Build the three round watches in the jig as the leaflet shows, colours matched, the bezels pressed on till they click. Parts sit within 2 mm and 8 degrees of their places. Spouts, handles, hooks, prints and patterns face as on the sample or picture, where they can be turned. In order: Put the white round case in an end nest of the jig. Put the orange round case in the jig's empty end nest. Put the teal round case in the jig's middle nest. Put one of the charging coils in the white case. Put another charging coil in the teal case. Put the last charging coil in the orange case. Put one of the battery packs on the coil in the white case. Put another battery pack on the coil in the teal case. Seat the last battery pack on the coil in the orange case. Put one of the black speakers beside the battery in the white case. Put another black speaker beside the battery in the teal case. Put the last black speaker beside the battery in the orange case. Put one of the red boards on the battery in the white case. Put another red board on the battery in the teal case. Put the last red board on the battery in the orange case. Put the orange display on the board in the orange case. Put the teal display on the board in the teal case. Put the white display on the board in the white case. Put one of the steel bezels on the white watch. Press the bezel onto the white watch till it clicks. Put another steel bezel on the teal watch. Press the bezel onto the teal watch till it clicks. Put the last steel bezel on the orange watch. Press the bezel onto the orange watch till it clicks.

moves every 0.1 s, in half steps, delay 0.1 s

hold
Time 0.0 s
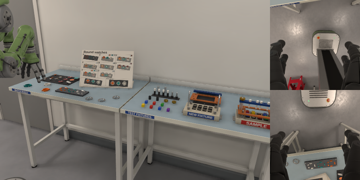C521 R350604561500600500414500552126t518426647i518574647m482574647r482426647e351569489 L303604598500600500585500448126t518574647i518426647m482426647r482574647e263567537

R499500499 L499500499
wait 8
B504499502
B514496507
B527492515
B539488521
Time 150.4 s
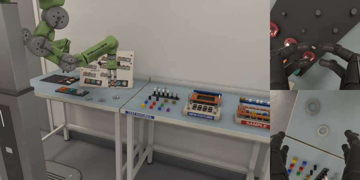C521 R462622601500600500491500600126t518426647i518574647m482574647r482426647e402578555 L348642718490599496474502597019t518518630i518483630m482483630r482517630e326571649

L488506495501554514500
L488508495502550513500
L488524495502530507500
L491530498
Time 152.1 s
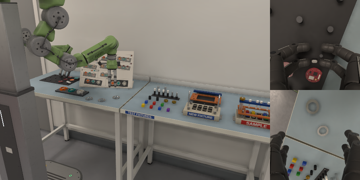C521 R462622601500600500491500600126t518426647i518574647m482574647r482426647e402578555 L344653718479598503513499599020t518518631i518483631m482483630r482518630e328573646

Lt500497500i500503500m500502501r500498501
Lt500494500i500505500m500504501r500496501
Li500505500r500496501
Lt500496500i500505500m500504500r500495500
Lt500497500i500505500m500505500r500495500
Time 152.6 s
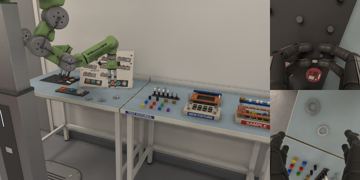C521 R462622601500600500491500600126t518426647i518574647m482574647r482426647e402578555 L344653718479598504513499599009t518512631i518488631m482486630r482514630e328573646

Lt500497500i500505500m500500501r500501500
Lt500497500i500505500m500499500r500501500
Lt500496500i500505500
Lt500496500i500504500
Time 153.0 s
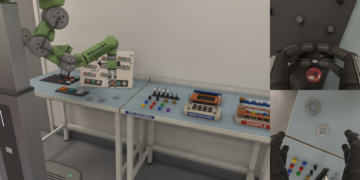C521 R462622601500600500491500600126t518426647i518574647m482574647r482426647e402578555 L344653718479598504513499599000t518509631i518493631m482486630r482514630e328573646

Lt500496500
L498500496t500500499i500502498m500501500r500499500
Lt500500498i500504497m500503499r500497499
hold
Lt500498499i500504498r500497499
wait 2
L498474496
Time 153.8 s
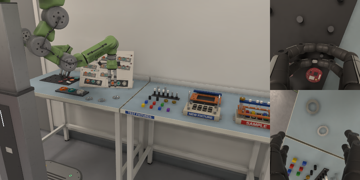C521 R462622601500600500491500600126t518426647i518574647m482574647r482426647e402578555 L344653718479598503513499599000t518508630i518495630m482487630r482513630e328573646

L500450489500502500500
L507440466500504500500
L513450433500506500500
L519468409500510500500
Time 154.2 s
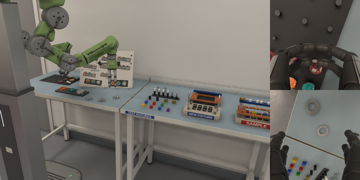C521 R462622601500600500491500600126t518426647i518574647m482574647r482426647e402578555 L345644713479598504515499599000t518508630i518495630m482487630r482513630e326580638

L523486399499510501500
L524498394497510500500
L526500396497510500500t500499499e489536427
L524500394499510501500e484534428
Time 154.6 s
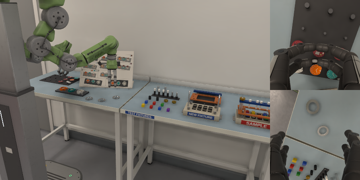C521 R462622601500600500491500600126t518426647i518574647m482574647r482426647e402578556 L350642692480598506522499598000t518508630i518495630m482487630r482513630e324589620

L524500394499510501500i500503498
L524500394497510500500
L524500394497510500500
L524500394499510501500
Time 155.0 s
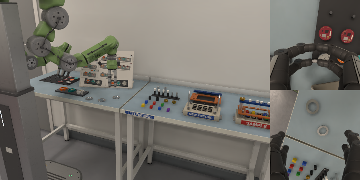C521 R462622601500600500491500600126t518426647i518574647m482574647r482426647e402578556 L355642673480598507528499596000t518508630i518495630m482487630r482513630e321593609

L524500394499510501500
L523500396497510500500
L522502403499510499500
L514516432499508499500
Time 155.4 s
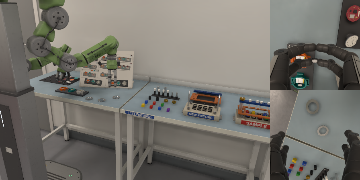C521 R462622601500600500491500600126t518426647i518574647m482574647r482426647e402578556 L361641649480598508536499593000t518508630i518495630m482487630r482513630e314595596

L508526461
L502522486
Lt500499499
hold
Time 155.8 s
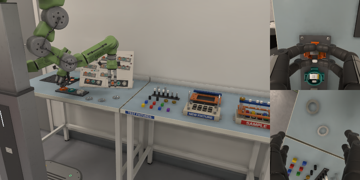C521 R462622601500600500491500600126t518426647i518574647m482574647r482426647e402578556 L363646642481598508538500592000t518508630i518495630m482487630r482513630e313596594

Li500502498
hold
Li500502499
L497500497
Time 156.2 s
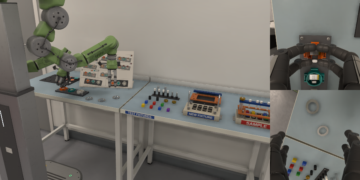C521 R462622601500600500491500600126t518426647i518574647m482574647r482426647e402578556 L363646642481598508538500592000t518508630i518495630m482487630r482513630e313596594

hold
hold
hold
L500508500e500492500
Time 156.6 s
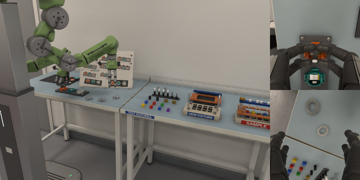C521 R462622601500600500491500600126t518426647i518574647m482574647r482426647e402578556 L363646642481598508538500592000t518508630i518495630m482487630r482513630e313597594

L501516501
L501512501
hold
hold
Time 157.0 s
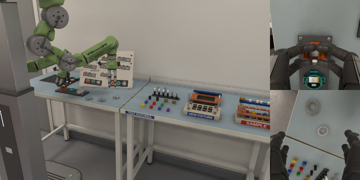C521 R462622601500600500491500600126t518426647i518574647m482574647r482426647e402578556 L364648643481598508538500592000t518508630i518495630m482487630r482513630e313596594

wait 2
Lt500502500i500498500m500501500r500499500
Lt500508501i500490501m500497501r500504501
Lt500511501i500486501m500494501r500506501
Li500487501r500506501
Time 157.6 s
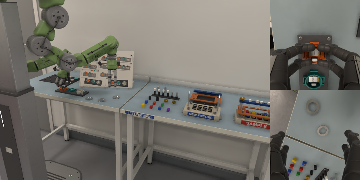C521 R462622601500600500491500600126t518426647i518574647m482574647r482426647e402578556 L364648643481598508538500592012t518515631i518488631m482485630r482516630e313596594

Lt500504500i500493500m500496500r500504500
hold
hold
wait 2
L494478503t500502500i500498500m500498500r500502500
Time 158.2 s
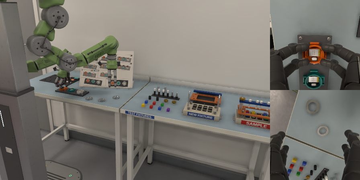C521 R462622601500600500491500600126t518426647i518574647m482574647r482426647e402578556 L364648643481598508538500592023t518520631i518481631m482481630r482519631e313596594

L491460513500496497500t500508500i500492500m500492500r500508500
L481464529500482494500t500509500i500490500m500490500r500509500
L474482546501466493500
L464494565500454492500t500503500i500496500r500504500
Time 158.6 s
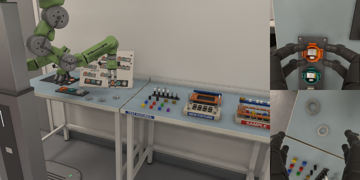C521 R462622601500600500491500600126t518426647i518574647m482574647r482426647e402578556 L361642647483598506530499595038t518527631i518473631m482473631r482527631e313594596

L459498579500448489500
L457500582501448487500
L455500584502446489500
L454498582502446489500
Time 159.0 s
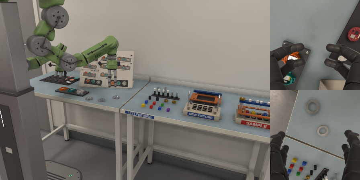C521 R462622601500600500491500600126t518426647i518574647m482574647r482426647e402578556 L353642663490599501493498600042t518529631i518471631m482471631r482529631e314595603

L455498581502446489500
L459504577502450489500
L464512565501456490500
L476524541501472493500
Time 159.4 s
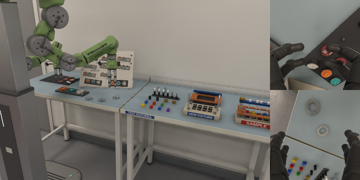C521 R462622601500600500491500600126t518426647i518574647m482574647r482426647e402578556 L345642678497600499461500592042t518529631i518471631m482471631r482529631e314594610

L489532517
L497524503
hold
hold
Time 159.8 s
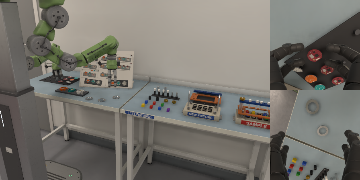C521 R462622601500600500491500600126t518426647i518574647m482574647r482426647e402578555 L342648684501600499449501586042t518529631i518471631m482471631r482529631e313595613

hold
L500508497501500501500
L501518499
L501522499501502501500
